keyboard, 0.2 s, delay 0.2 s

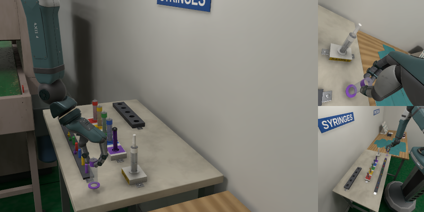R -175 491 849, 0 100 0, 96 0 -30, 15, tips 16 28 124, 24 58 125, 7 57 125. Base. Camera 597, 1 34 94, 100 -3 0

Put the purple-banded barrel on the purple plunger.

> d4 r34 w32 q4 x15 thumb 1 6 -3 index 0 -3 -1 middle 0 -3 -3
